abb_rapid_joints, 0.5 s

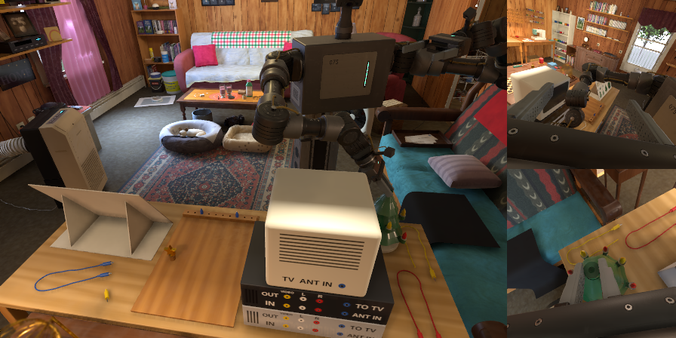R joints 80 22 -99 115 -43 -36 -68, 505 18 981, 40 53 -75, 80 -60 0, 22. L joints 78 54 -35 138 -41 15 -65, 382 98 1391, 12 -98 -14, -99 -12 0, 110. Torso joints 815. Camera 1217 -547 1600, -83 13 -54, 17 98 -3
T_ROB_R: MoveAbsJ [80.1,21.8,-99.0,114.5,-43.1,-35.6,-67.7], vmax, fine, tool0;
T_ROB_R: g_MoveTo 21.9;
T_ROB_L: MoveAbsJ [78.0,54.3,-34.5,137.9,-40.7,14.6,-64.8], vmax, fine, tool0;
T_ROB_L: g_MoveTo 110.0;
Set_torso [815.3];

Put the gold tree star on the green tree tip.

T_ROB_R: MoveAbsJ [80.3,21.8,-98.9,114.6,-43.3,-35.5,-67.4], vmax, fine, tool0;
T_ROB_R: g_MoveTo 44.4;
